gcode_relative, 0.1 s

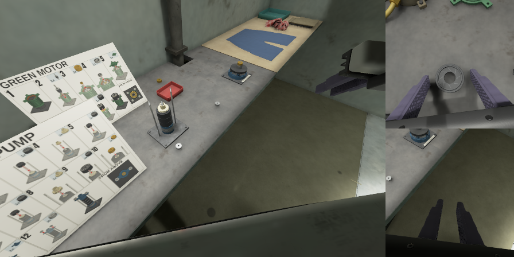R 409 -446 282, 52 -23 -82, -41 -91 -1, 28. L -80 890 26, 20 47 -86, 92 -40 0, 84. Base. Camera 144 -12 528, 60 -10 -79, -16 -99 0

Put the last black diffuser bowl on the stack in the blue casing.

T2 G91 G1 X0.2 Y0.5 Z0.3 A0.0 B0.0 C0.0 S47.9
